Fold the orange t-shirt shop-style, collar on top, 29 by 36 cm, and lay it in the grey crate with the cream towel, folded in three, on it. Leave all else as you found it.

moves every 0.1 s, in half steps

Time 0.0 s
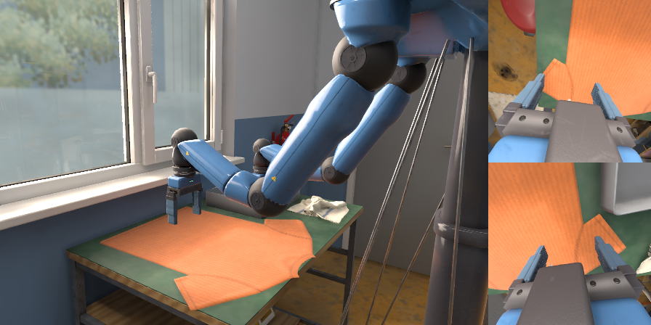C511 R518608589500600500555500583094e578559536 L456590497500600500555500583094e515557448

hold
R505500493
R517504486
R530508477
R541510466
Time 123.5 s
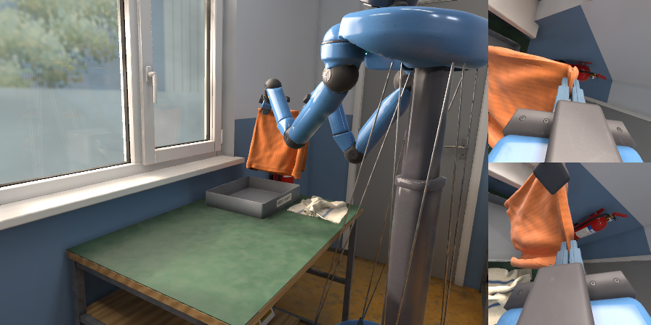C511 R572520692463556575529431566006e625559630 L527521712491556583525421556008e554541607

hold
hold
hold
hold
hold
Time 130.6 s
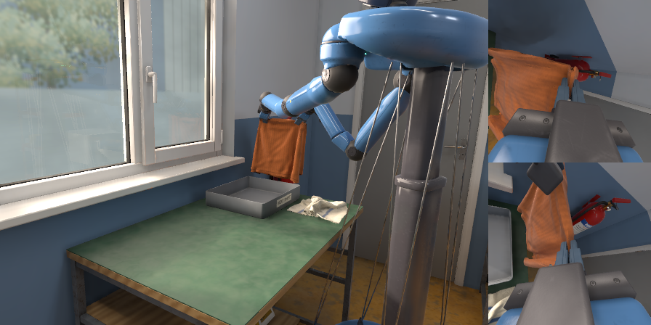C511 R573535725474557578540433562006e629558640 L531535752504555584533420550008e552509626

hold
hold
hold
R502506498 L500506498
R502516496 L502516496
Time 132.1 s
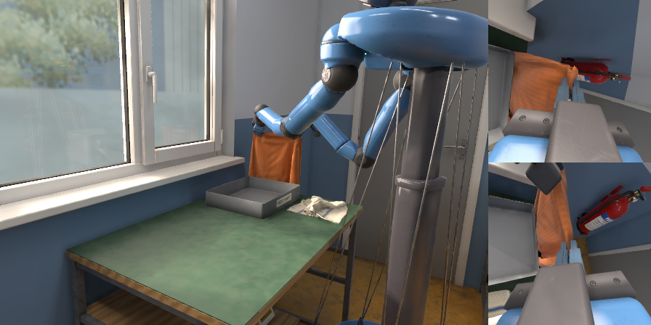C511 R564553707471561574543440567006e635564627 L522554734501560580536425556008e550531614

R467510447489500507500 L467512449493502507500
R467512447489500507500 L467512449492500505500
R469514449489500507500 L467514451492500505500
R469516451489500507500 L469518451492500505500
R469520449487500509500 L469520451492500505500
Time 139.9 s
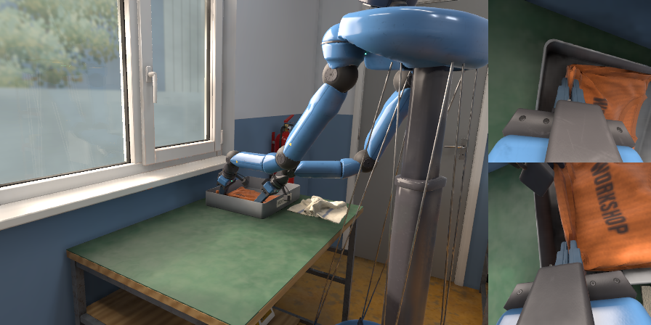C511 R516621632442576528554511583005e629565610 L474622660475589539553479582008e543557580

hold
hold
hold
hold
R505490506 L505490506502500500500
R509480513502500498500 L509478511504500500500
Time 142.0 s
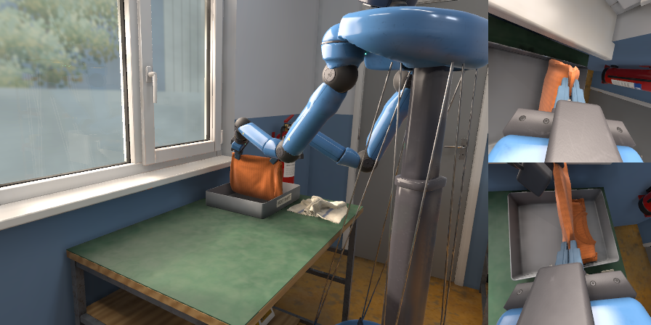C511 R536576662457574551554475581005e632565615 L494577691492576564547446570008e544552590

R526440542513502491500 L528440541511502493500
R526440540513502491500 L526438540509502493500
R524438538515502490500 L526438540509500493500
R524438538515502490500 L526438540509500493500
R526438538515500490500 L528438539510502495500
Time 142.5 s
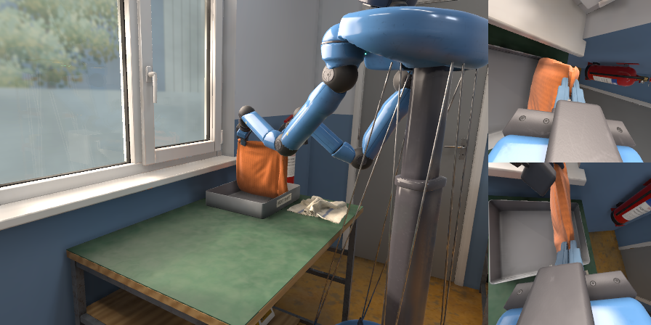C511 R543559673464571561552461576005e627563618 L501560702497571571544437564008e543546597

R526440538513500491500 L528440539510502495500
R526442540513502491500 L528442541509502493500
R526444540513502491500 L528444541509502493500
R528446543513502491500 L528444543510500495500
R529446545513502493500 L530446545510500495500
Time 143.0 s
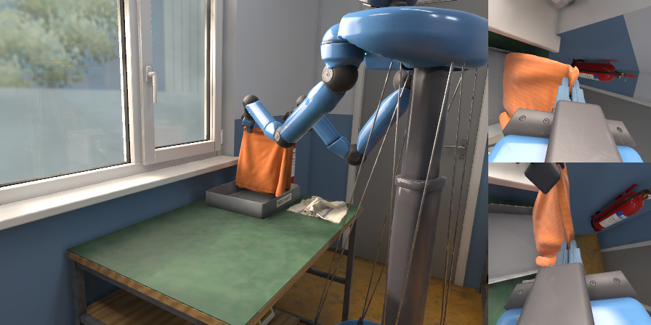C511 R550544685470566569548448570005e622560623 L509544714502565576541430559008e544539605

R530446545511502493500 L531446547510502495500
R532448545511502493500 L533448547508502495500
R533454547511502493500 L533452547508500495500
R535464553509500493500 L535464553508500495500
R538476559507500493500 L540476558508500495500
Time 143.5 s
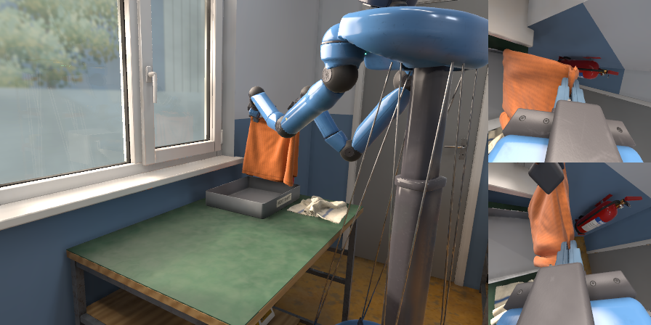C511 R559531698475560576545438564005e620557630 L518532727505560580538425553008e546529614

R540488562508502495500 L540488560506500495500
R542498562506500497500 L540496562506500497500
R542504560506500497500 L542502560506500497500
R540508556 L540508556
R530520543 L530520545
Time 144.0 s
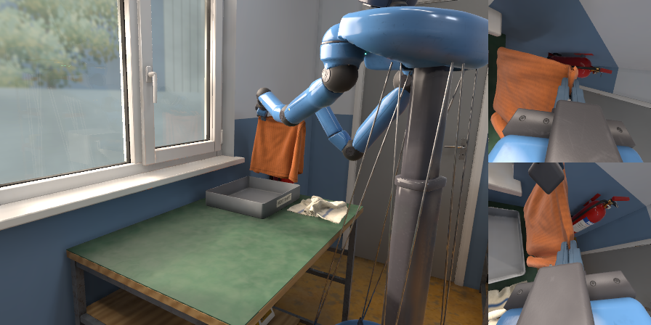C511 R570531715477558579543434561005e625557637 L529532744507556582536422551008e550517622

R521530530 L521530530
R514530519 L512530517
R507522509 L505520510502500500500
R502510502 L502510502
L502502500
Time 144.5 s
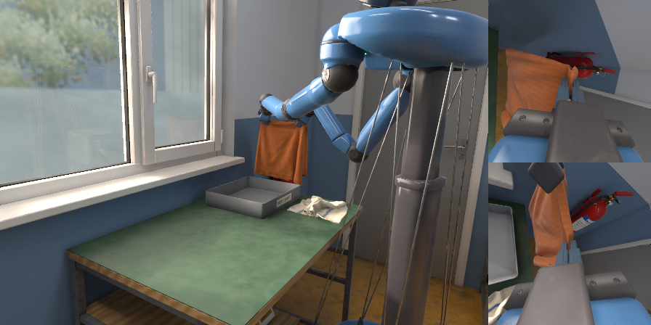C511 R574538721477557579543434561005e630560637 L533538750507556583536421550008e552512625

hold
hold
hold
hold
hold
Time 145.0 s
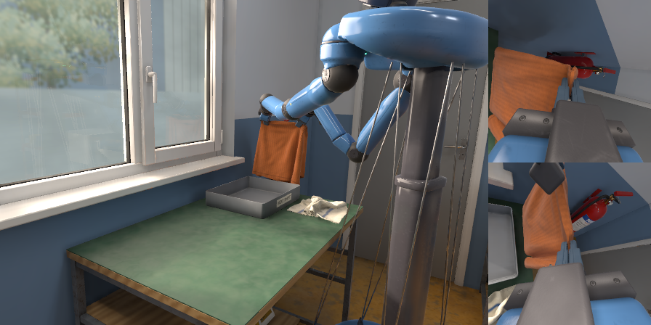C511 R574537721477557579543434561005e630560637 L533538750507556583536421550008e552512625

hold
L500498498
hold
hold
hold
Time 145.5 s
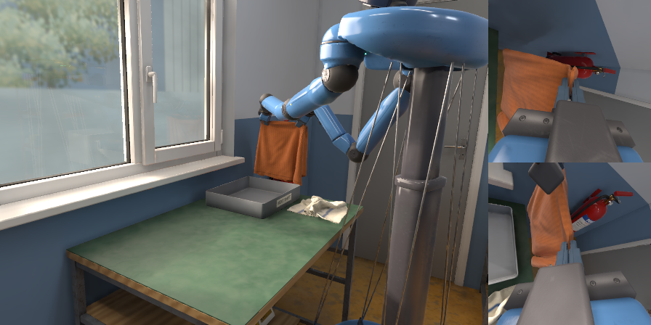C511 R574537721478557579543434561005e630560637 L533538750507556583536421550008e552512625

hold
hold
hold
hold
hold
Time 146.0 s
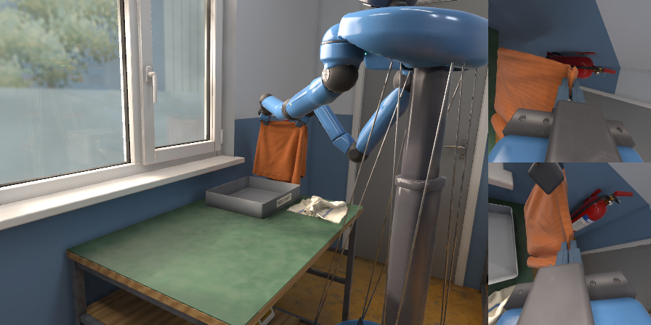C511 R574537721478557579543434561005e630560637 L533538750507556583536421550008e552512625

hold
hold
hold
hold
hold
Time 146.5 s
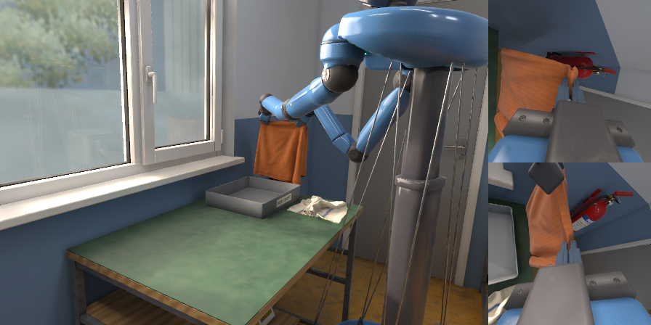C511 R574537721478557579543434561005e630560637 L533538750507556583536421550008e552512625

hold
hold
hold
hold
hold
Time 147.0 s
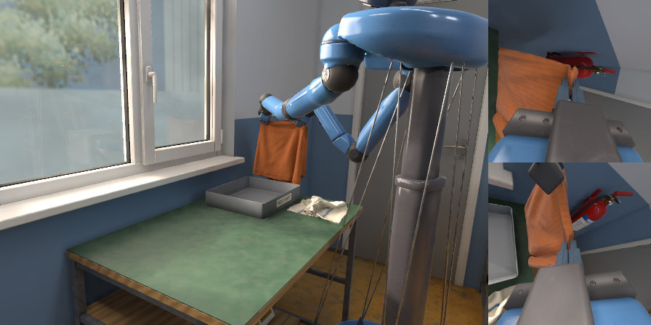C511 R574537721478557579543434561005e630560637 L533538750507556583536421550008e552512625

hold
hold
hold
hold
R502500500 L500500500
R500508498 L500506498
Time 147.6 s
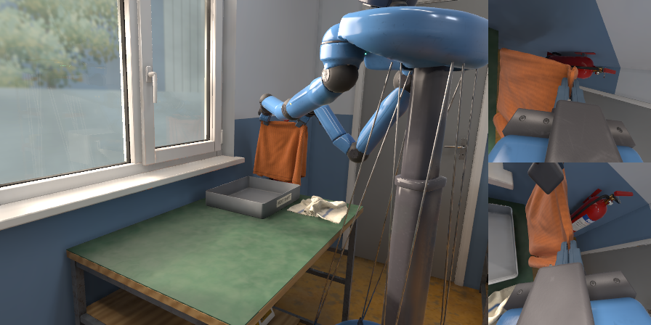C511 R574538721477557579544434561005e630560637 L533538750507556583536421550008e552512625

R498516496 L500516496
R495526492502500500500 L495528492
R493536487 L491536487
R486542477 L486542475
R481544466498500500500 L479542466500500500500
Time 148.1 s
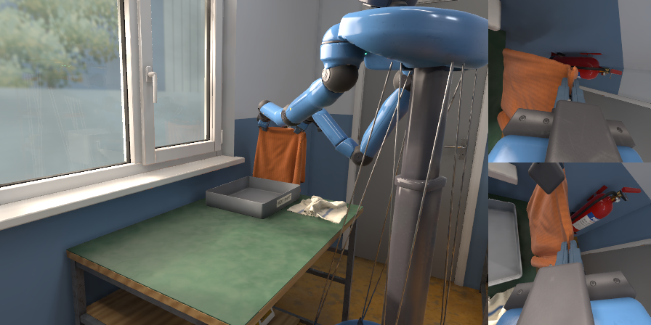C511 R571547717478557579544433561005e633563632 L530548746507556582536422550008e552518622

R474536458496500502500 L474536458498500500500
R469528453492500505500 L471526453496500502500
R469520451491500507500 L469520451494500505500
R471516449491498507500 L469516451492500505500
R469512447491498507500 L469512449491500507500
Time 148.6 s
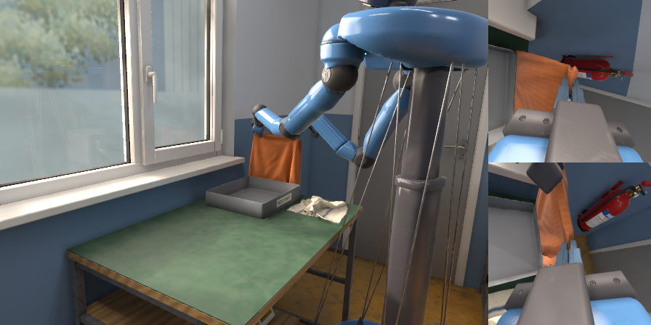C511 R563554704474562574547441566005e634564626 L522555733505561579539426555008e549531614

R467512447489500507500 L465512447491500507500
R467514447489500507500 L467514449492500505500
R467516449489500509500 L467516449494500505500
R469518451489500509500 L469518451494500505500
R469518451487500509500 L467518451494500505500
